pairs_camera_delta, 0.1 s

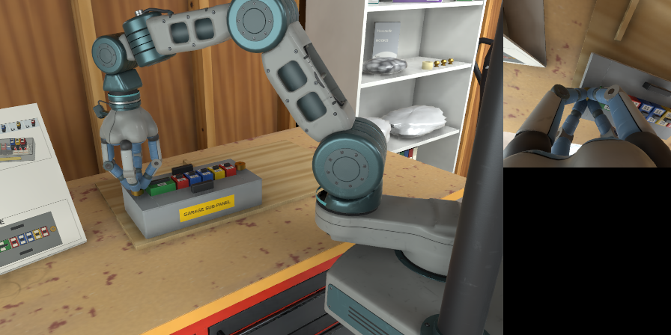R -241 28 888, 2 92 39, 99 -6 8, 6, tips 0 -12 158, 13 0 159, 0 13 159, -12 0 157. Base. Camera 476, -1 -92 -39

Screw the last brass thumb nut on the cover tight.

position x=+0 y=+0 z=-2 rotation rx=-0.4 ry=-23.9 rz=-10.1 grip=-4 thumb thumb_x=+0 thumb_y=+2 thumb_z=+0 index index_x=-4 index_y=+0 index_z=-4 middle middle_x=+0 middle_y=-2 middle_z=-3 ring ring_x=+1 ring_y=+0 ring_z=-1 | base forward=+0 left=+0 turn_left=+0.0
